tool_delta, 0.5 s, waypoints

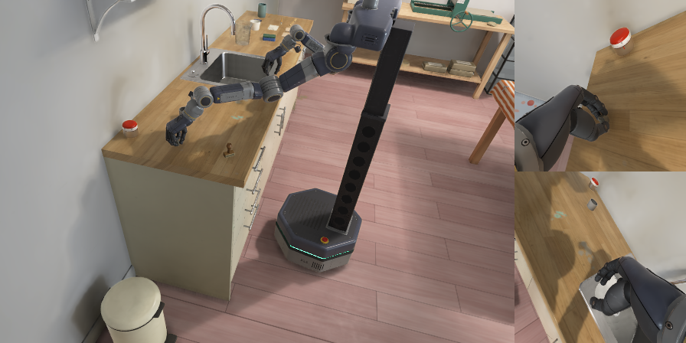R 135 769 1775, -3 100 9, -96 0 -28, 32, tips 15 23 125, 24 70 125, 6 70 125, -10 40 66, -22 39 59. L -275 859 1208, 0 100 0, 95 0 31, 9, tips 15 -31 124, 24 -56 125, 6 -55 125, -9 -41 61, -21 -40 55. Camera 1805, 5 64 77, 100 -7 0

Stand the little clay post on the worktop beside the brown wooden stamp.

R499499500500500500501t500500500i500500500m500499500r500500500l500500500 L499592476500500500491t501495499i499502499m500502499r500501500l500500500
